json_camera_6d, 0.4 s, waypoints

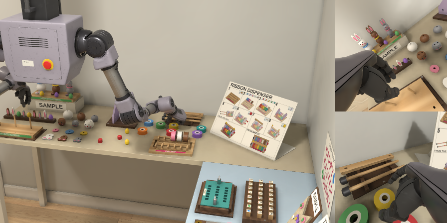R 40 59 2371, -22 63 75, 91 -14 39, 42, tips 15 7 124, 24 85 126, 5 44 74, -11 40 66, -27 37 59. L -758 -43 2279, 0 92 40, -21 39 -90, 20, tips 15 -30 125, 22 -65 126, 5 -64 125, -11 -40 67, -27 -37 59. Base. Camera 1849, 0 -92 -40
{"right": {"position": [0.040, 0.059, 2.371], "rotation": [-0.348, -0.765, 0.542, 0.911, -0.139, 0.388], "gripper": 0.042, "thumb": [0.015, 0.007, 0.124], "index": [0.024, 0.085, 0.126], "middle": [0.005, 0.044, 0.074], "ring": [-0.011, 0.040, 0.066], "little": [-0.027, 0.037, 0.059]}, "left": {"position": [-0.758, -0.043, 2.279], "rotation": [0.977, 0.085, -0.195, -0.212, 0.392, -0.895], "gripper": 0.020, "thumb": [0.015, -0.030, 0.125], "index": [0.022, -0.065, 0.126], "middle": [0.005, -0.064, 0.125], "ring": [-0.011, -0.040, 0.067], "little": [-0.027, -0.037, 0.059]}, "base": [0.000, 0.000, 0.000]}

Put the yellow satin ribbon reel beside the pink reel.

{"right": {"position": [0.040, 0.085, 2.383], "rotation": [-0.350, -0.764, 0.542, 0.911, -0.142, 0.388], "gripper": 0.042, "thumb": [0.015, 0.007, 0.124], "index": [0.024, 0.085, 0.126], "middle": [0.005, 0.044, 0.074], "ring": [-0.011, 0.040, 0.066], "little": [-0.027, 0.037, 0.059]}, "left": {"position": [-0.758, -0.043, 2.279], "rotation": [0.977, 0.085, -0.195, -0.212, 0.392, -0.895], "gripper": 0.020, "thumb": [0.015, -0.029, 0.125], "index": [0.022, -0.064, 0.126], "middle": [0.005, -0.064, 0.125], "ring": [-0.011, -0.041, 0.066], "little": [-0.027, -0.037, 0.059]}, "base": [0.000, 0.000, 0.000]}
